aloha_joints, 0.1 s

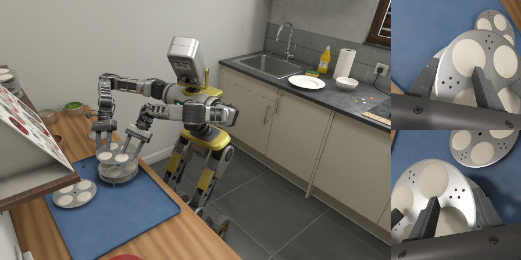R joints 97 65 -93 120 -98 52 46, 479 -172 158, 51 42 -75, 31 -90 -29, 48. L joints 115 5 -105 111 69 -81 -43, 432 -43 157, 66 1 -75, 34 -90 29, 48. Torso joints 295. Base. Camera 1098 818 931, -68 -51 -52, -61 79 3
[2.003, 0.081, -1.841, 1.943, 1.199, -1.421, -0.752, 0.44, 1.694, 1.138, -1.616, 2.099, -1.715, 0.916, 0.802, 0.44, 0.295, 0.000, 0.000, 0.000]

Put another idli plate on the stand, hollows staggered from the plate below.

[1.982, 0.072, -1.854, 1.943, 1.157, -1.397, -0.731, 0.42, 1.666, 1.132, -1.624, 2.104, -1.728, 0.880, 0.803, 0.42, 0.295, 0.000, 0.000, 0.000]
